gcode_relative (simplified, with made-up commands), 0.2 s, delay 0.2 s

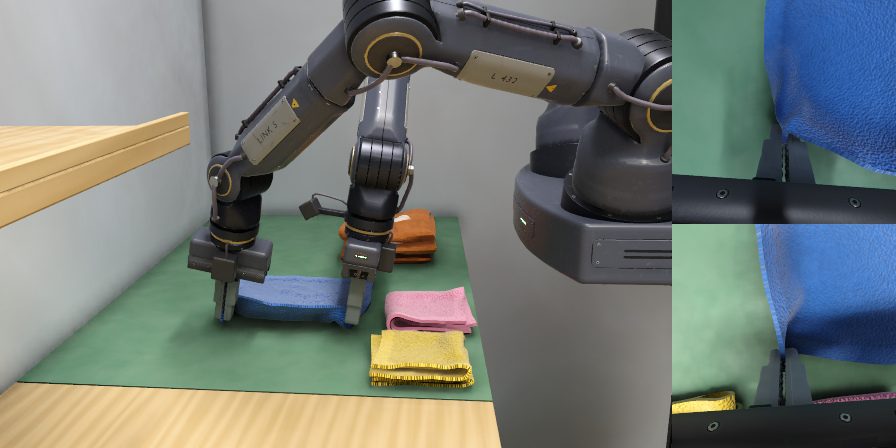R 429 142 806, 17 0 -99, -1 -100 0, 3. L 621 142 809, 21 -20 -96, -98 -3 -21, 3. Base. Camera 336 1107 1192, 11 -96 -25, -99 -11 -2

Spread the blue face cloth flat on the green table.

T1 G91 G1 X-0.8 Y1.5 Z0.1 A0.0 B-0.5 C-0.2 S30.4
T2 G91 G1 X-0.2 Y1.2 Z0.2 A0.0 B0.0 C0.0 S30.7
